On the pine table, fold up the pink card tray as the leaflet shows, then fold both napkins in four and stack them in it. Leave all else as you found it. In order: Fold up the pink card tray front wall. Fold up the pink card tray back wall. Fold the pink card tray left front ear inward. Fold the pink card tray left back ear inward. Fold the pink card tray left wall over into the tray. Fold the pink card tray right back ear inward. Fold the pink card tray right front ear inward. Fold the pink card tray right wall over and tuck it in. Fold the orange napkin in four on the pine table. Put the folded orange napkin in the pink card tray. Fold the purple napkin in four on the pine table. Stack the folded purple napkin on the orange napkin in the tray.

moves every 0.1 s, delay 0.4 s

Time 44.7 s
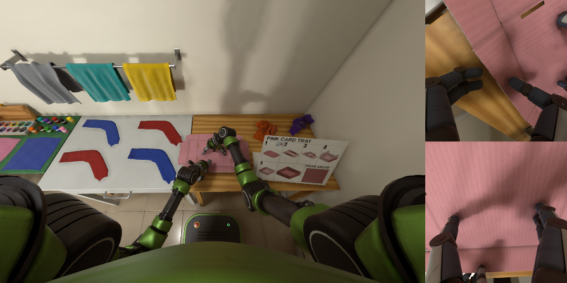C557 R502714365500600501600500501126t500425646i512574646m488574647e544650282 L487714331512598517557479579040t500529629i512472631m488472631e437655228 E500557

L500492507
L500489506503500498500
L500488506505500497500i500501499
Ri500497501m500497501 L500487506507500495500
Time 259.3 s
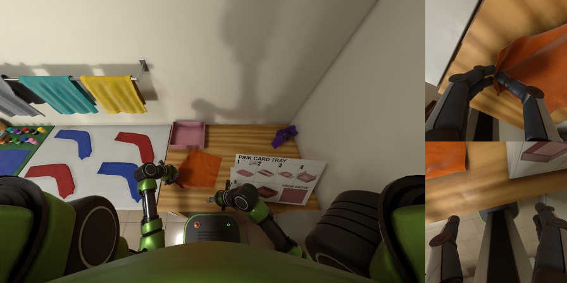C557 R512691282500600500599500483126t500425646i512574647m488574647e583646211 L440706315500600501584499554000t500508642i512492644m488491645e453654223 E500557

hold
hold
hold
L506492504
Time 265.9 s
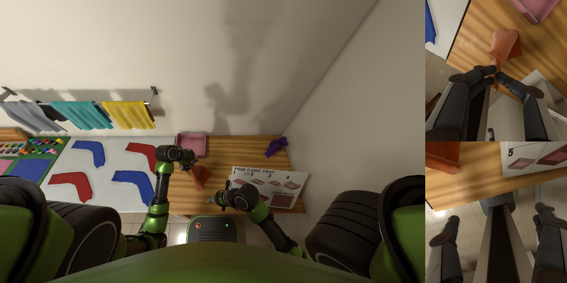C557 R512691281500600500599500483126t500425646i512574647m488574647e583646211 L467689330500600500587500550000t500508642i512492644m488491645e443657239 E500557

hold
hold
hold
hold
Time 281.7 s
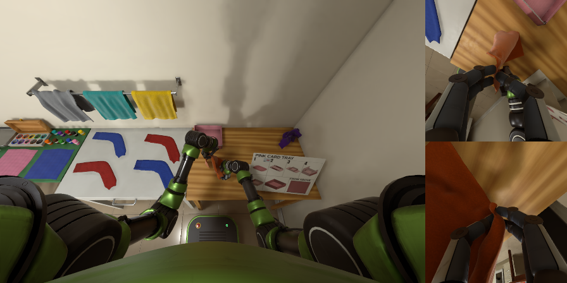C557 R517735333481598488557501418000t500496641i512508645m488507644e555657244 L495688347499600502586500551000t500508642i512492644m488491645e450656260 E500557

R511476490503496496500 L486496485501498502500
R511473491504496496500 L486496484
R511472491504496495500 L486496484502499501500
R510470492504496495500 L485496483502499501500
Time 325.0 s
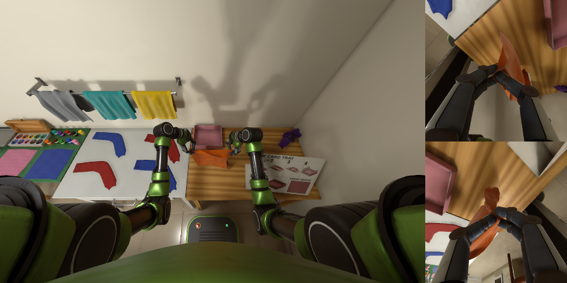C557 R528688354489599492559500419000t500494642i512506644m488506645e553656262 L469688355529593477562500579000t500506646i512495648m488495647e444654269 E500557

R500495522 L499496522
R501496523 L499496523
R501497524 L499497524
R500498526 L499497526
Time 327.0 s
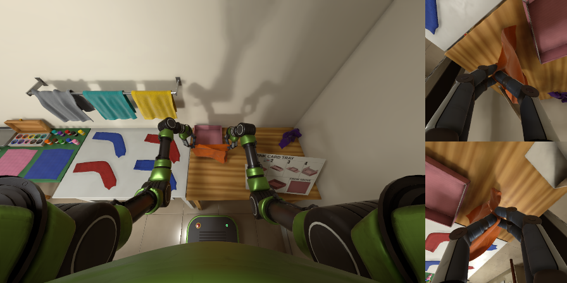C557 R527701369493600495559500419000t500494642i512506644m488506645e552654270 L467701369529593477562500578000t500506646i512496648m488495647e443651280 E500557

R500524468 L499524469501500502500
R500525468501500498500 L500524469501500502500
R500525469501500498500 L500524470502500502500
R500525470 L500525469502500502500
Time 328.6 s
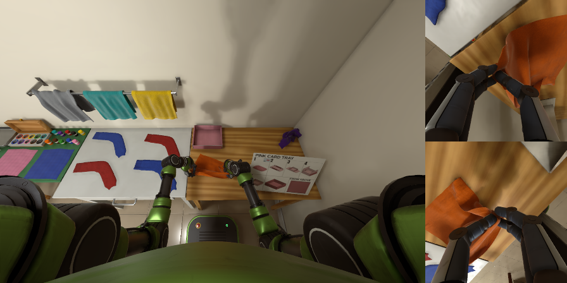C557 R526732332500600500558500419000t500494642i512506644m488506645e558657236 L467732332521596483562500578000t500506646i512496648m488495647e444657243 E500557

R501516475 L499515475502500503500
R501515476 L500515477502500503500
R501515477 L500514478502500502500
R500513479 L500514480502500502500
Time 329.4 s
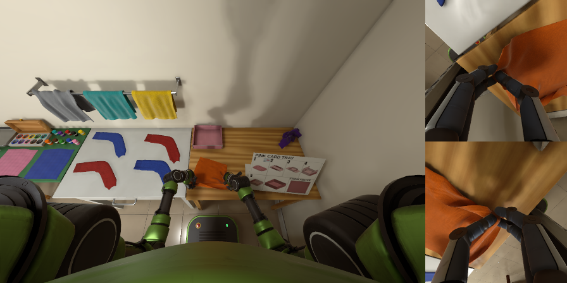C557 R526742317500600500558500419000t500494642i512506644m488506645e562655226 L467742317516598487562500578000t500506646i512496648m488496647e444656230 E500557

hold
L499501497500500501500
hold
hold
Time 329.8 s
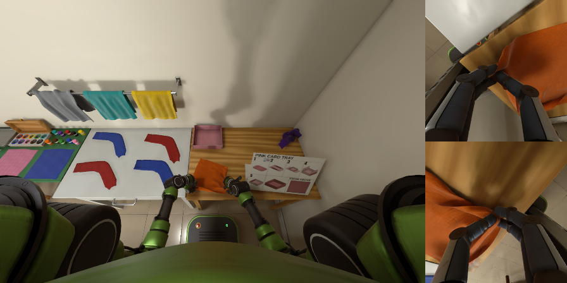C557 R526746312500600500558500419000t500494642i512506644m488506645e563654224 L467746312514598489562500578000t500506646i512496648m488496647e443655226 E500557

hold
hold
hold
Rt500513494m500489495 Lt500477487i500518490m500518491
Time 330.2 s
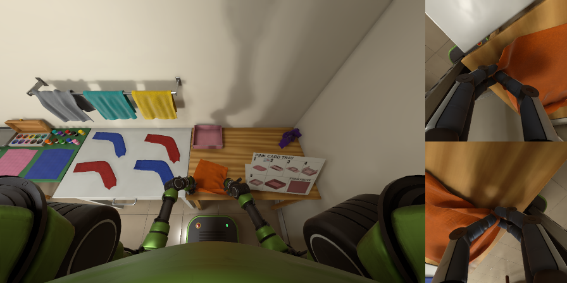C557 R526747311500600500558500419000t500494642i512506644m488506645e563654224 L466746311514598489562500578000t500506646i512496648m488496647e443655226 E500557

Rt500506498i500495498m500495498 Lt500487492i500509494m500509494
Rt500497502i500503501m500503501 Lt500501497i500497497m500497498
Rt500492503i500507502m500507502 Lt500508499i500492499m500491499
Rt500492503i500508502m500508502 L500500500t500509500i500491500m500491500
Rt500493502 Li500492501m500492501
Rt500498501i500503501m500503501 Lt500503501i500496501m500497501
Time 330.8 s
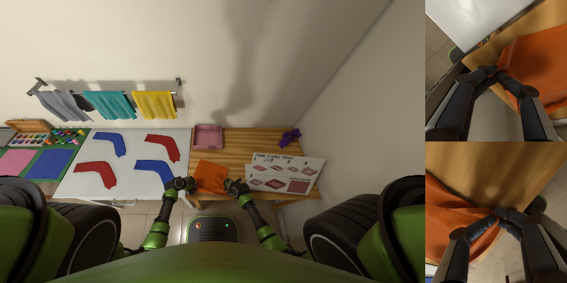C557 R526747311500600500558500419000t500493643i512506645m488506645e563654224 L466746311514598489562500578000t500507645i512495647m488495646e443655226 E500557

Rm500501500 Li500499500
Rt500495500i500505500m500505500 Lt500505500i500495500m500495500
hold
Lt500504500
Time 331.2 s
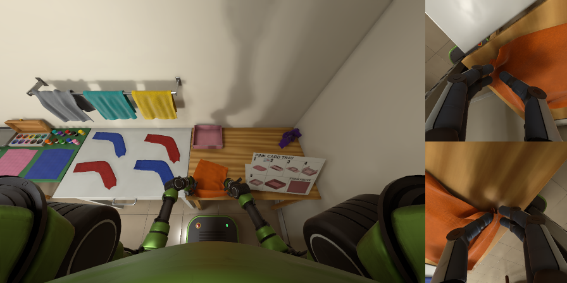C557 R526747311500600500558500419012t500485646i512514647m488514647e563654223 L466747311514598489562500578012t500515645i512486647m488486647e443655226 E500557

hold
hold
hold
Rt500495500i500505500m500505500 Lt500505500i500495500m500495500
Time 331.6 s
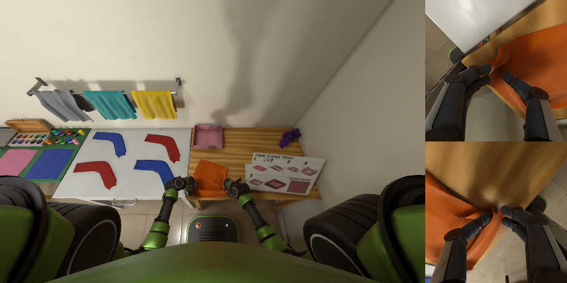C557 R526747311500600500558500419021t500480646i512518647m488518647e563654223 L466747311514598489562500578021t500520645i512482647m488482647e443655226 E500557

hold
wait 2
Ri500501500 Li500499500
hold
R500498500t500498500i500503500m500503500 L500497500t500502500i500497500m500498500
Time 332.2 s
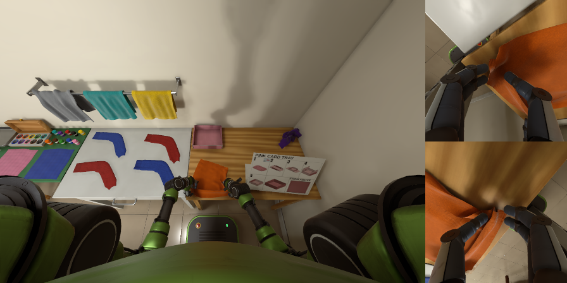C557 R526747311500600500558500419030t500476646i512523647m488523647e563654224 L466747311514598489562500578030t500524646i512477647m488477647e443655226 E500557

R500493500 L500492500
R500487501t500496500i500504500m500504500 L500487500t500504500i500496500m500496500
R500483501 L500484501501500500500
R500484500 L500484501
R500489500
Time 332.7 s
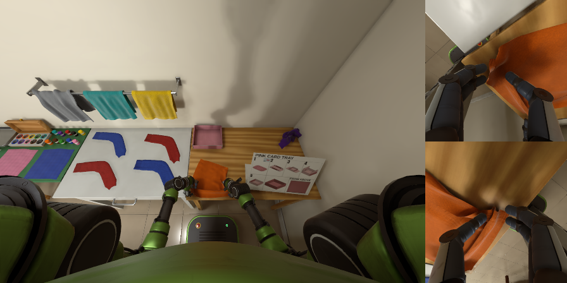C557 R526746311500600500558500419034t500474646i512525647m488525647e563654223 L466746311514598489562500578034t500526646i512475647m488475647e443655226 E500557

hold
hold
hold
hold
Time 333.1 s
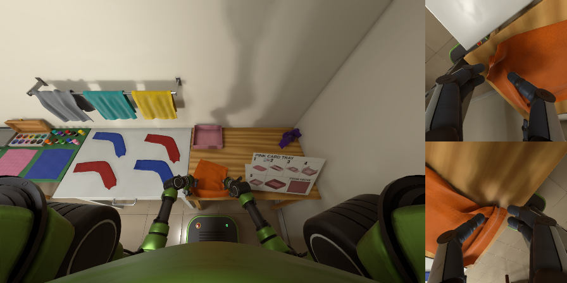C557 R526742312500600500558500419039t500471646i512528647m488527647e564654222 L466742312514599490562500578039t500529646i512472647m488473647e443655224 E500557

hold
R500497501 L500497502500504500500
R500494503 L501494504501508501500
R499491506 L501491507502513502500
R499489507 L502489508502515502500
R499488509500501500500 L502488510503517502500
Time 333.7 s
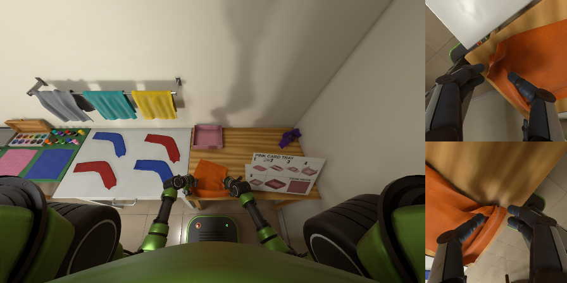C557 R526741312500600500558500419040t500471646i512528647m488528647e564654222 L466741312514599490562500578039t500529646i512472647m488472647e443654224 E500557

R499488509i500501500m500501500 L502488511503518502500
R499488511 L502488512503520502500
R499489511 L502489512503521502500
R499491513501501500500 L503489514503523502500
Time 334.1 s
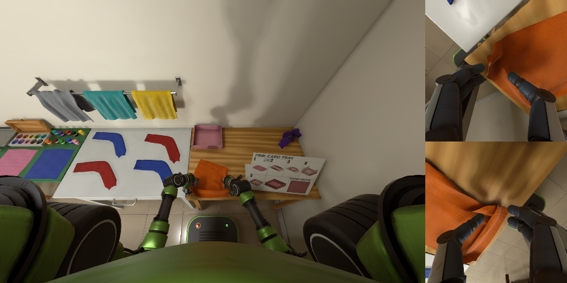C557 R526738313500600500558500419040t500471646i512528647m488528647e563654223 L467738314510599490572500569039t500529646i512472647m488472647e443655227 E500557

R499493513t500499500 L503491514503524502500t500501500i500499500m500499500
R499496514 L503491515503525501500
R499498515500501500500 L503493515502525500500
R498499516 L503494514502522500500
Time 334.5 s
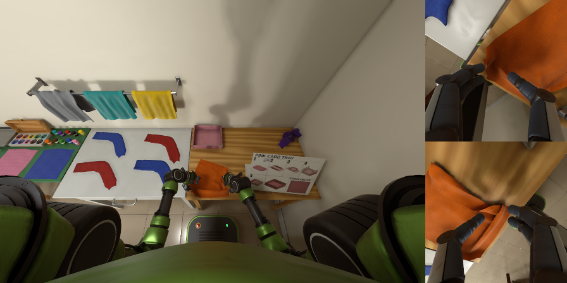C557 R525735317500600500558500418040t500471646i512528647m488528647e562654225 L467735318506599491585499552039t500529646i512472647m488472647e443656231 E500557

R498499517500501500500i500501500m500501500 L502495511501518500500
R498499517500501500500 L502495509501515500500
R498499517500502500500 L502496508501514500500
R498499517 L502496508501514500500
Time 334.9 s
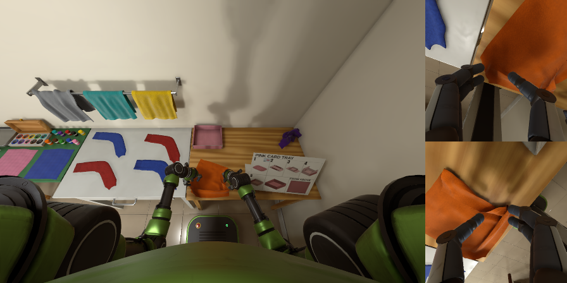C557 R525733322500600500557500418041t500470646i512528647m488528647e561655228 L468732323503600493596499527041t500530646i512472647m488472647e444657239 E500557

R498499517 L502496509501515500500
R499500517500501500500 L501496509501515500500
R499499518 L502497509501515500500
R499500517500501500500 L502497509502514500500
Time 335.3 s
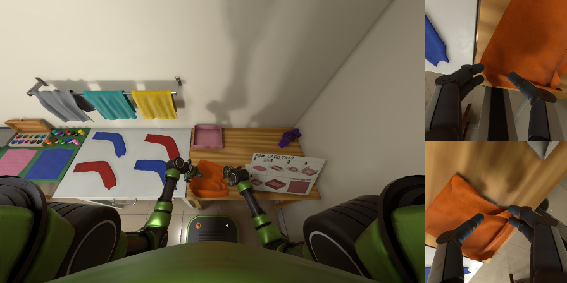C557 R524733327500600500556500417042t500470646i512529647m488529647e559656233 L469731326502600494599499510041t500530646i512471647m488472647e444657244 E500557

R498499517t500499500i500501500 L502497509502514500500
R498499516500501500500 L502497509501514499500
R498499516 L502497509501515499500
R498499515501501500500 L502497509501515500500
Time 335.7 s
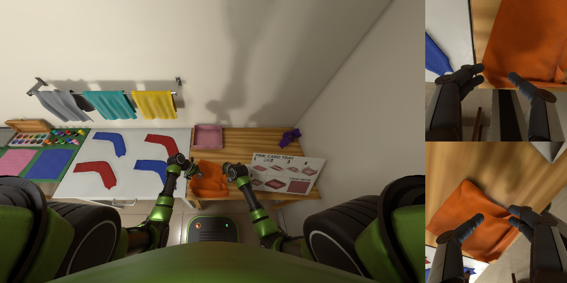C557 R524733332500600500555500416042t500470646i512529647m488529647e557657237 L469730329501600495600499496041t500530646i512471647m488472647e444657248 E500557

R498500514501501500500m500501500 L502497509501515500500
R498499513 L502497509501515500500
R499499511500501500500 L502498509501515500500
L502498509502515500500
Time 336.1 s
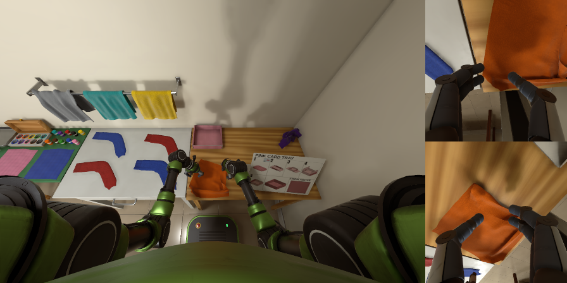C557 R523733338500600500554500416043t500469646i512530647m488529647e556657243 L470729332501600497598499478041t500530646i512471647m488472647e445657254 E500557

R500499504 L502499509502515500500t500501500i500499500m500499500
L502498509501515500500
L503498509501515500500
R500500499 L503499509501515500500
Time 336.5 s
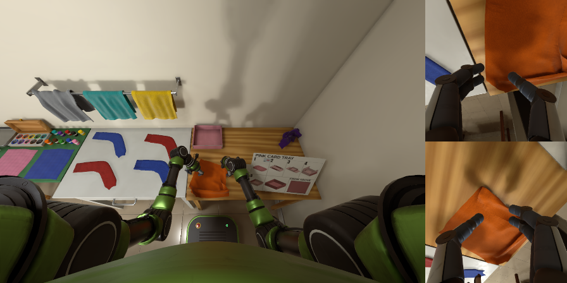C557 R523733342500600500553500415044t500469646i512530647m488530647e555657247 L471729335500600498593499462041t500530646i512471647m488472647e446656259 E500557

L503499509501515500500
L502499509501515500500
L502499509500515500500
L502500509500515500500
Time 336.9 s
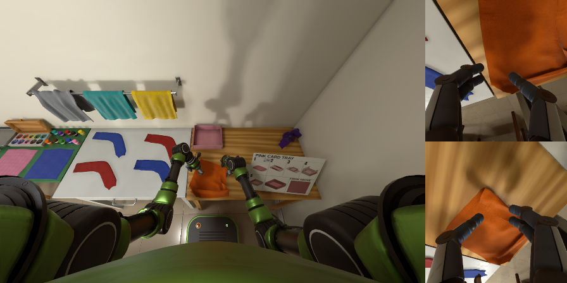C557 R523733343500600500553500415044t500469646i512530647m488530647e554657247 L471728339500600499585500447043t500530646i512471647m488471647e447655265 E500557

L503500508500514500500
L502500508500514500500
L503500508500514500500
L502500508500514500500
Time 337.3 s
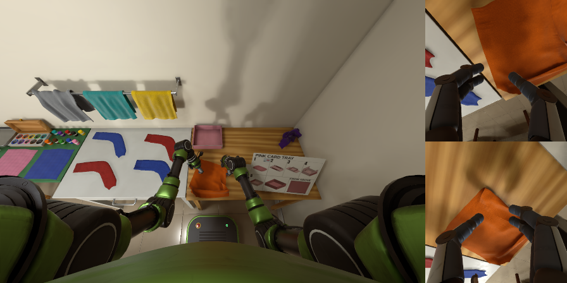C557 R523733343500600500553500415044t500469646i512530647m488530647e554657247 L472728341500600500576500436043t500531646i512471647m488471647e447654269 E500557

L503500508500514500500
L503500508500514500500
L503501509500515500500
L503502511500518500500
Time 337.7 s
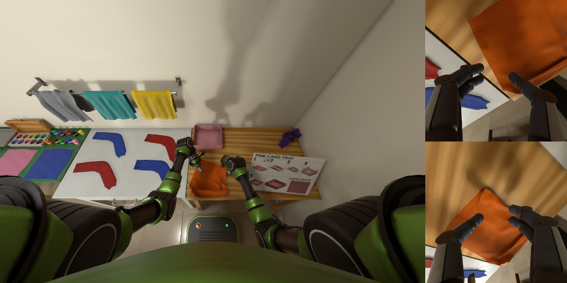C557 R523733343500600500553500415044t500469646i512530647m488530647e554657247 L473729344500600500564500423043t500531646i512471647m488471647e449652276 E500557

L504502513500522500500m500499500
L505502515500524500500
L505502515500525500500
L505503515500524500500
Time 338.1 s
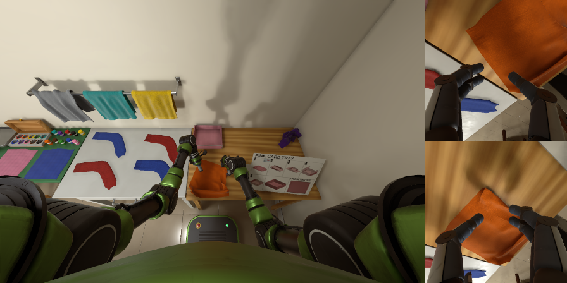C557 R523733343500600500553500415044t500469646i512530647m488530647e554657247 L474729347500600500551500414043t500531646i512471647m488471647e451650281 E500557

L504504514500523500500
L505504513500522500500
L504504512500521500500t500501500i500499500
L504504511500519500500
